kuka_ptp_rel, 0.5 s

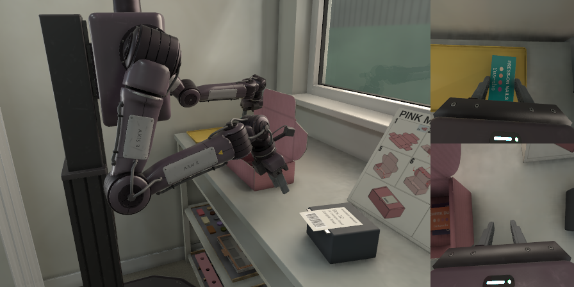R joints -21 7 -3 129 -17 -82 23, 417 -200 50, 43 -1 -90, 0 -100 1, 35. L joints 45 20 -13 48 27 -88 55, 644 474 68, 3 42 -91, 100 -7 0, 54. Torso joints 719. Base. Camera -40 -933 477, 31 89 -32, 94 -34 -3

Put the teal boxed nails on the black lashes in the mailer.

R: PTP_REL {A1 0.17, A2 -0.08, A3 0.03, A4 -0.20, A5 -0.02, A6 -0.03, A7 -0.06}
L: PTP_REL {A1 -23.37, A2 9.22, A3 -0.40, A4 38.73, A5 7.21, A6 -14.53, A7 -5.36}
L: GRIP(50.9)
